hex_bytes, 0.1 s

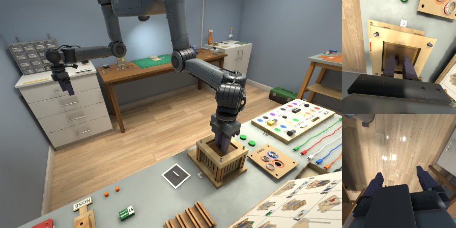R -650 392 912, 0 100 0, -76 0 65, 94. L 168 446 455, -1 100 0, 49 0 -87, 24. Base. Camera 565, -3 54 84, 100 5 0

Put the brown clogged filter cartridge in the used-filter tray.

800800800800800800000800800800800800800FFF800800800
